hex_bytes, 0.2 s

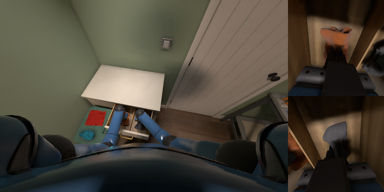R -32 947 284, -1 100 0, 98 1 -21, 15. L -197 947 318, 0 100 0, 98 0 -21, 16. Base. Head 1 58. Camera 1649, 0 85 53, 100 0 0

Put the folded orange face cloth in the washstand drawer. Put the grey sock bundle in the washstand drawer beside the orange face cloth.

80180183B800800800EBA8007FE827800800800E75800800800800800
